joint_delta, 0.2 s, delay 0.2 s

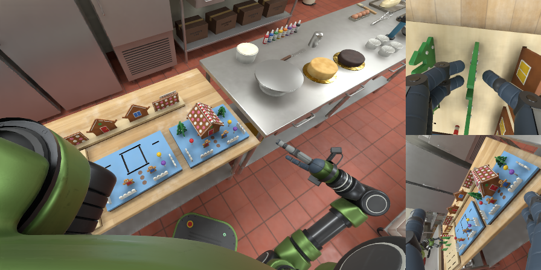R joints 38 -11 128 112 -101 92, 416 -190 1197, 57 74 -36, 22 -56 -80, 126, tips 0 -75 146, 12 74 147, -12 74 147. L joints 94 38 50 29 -67 122, 75 859 927, -6 -6 -100, 73 68 -8, 24, tips 0 21 146, 12 -20 146, -12 -20 147. Torso joints 733. Base. Camera 97 20 1723, 50 13 -86, 26 -97 0

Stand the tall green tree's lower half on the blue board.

Rt500500500 L501502472509525483498t500498500i500502500m500502500 B500500500
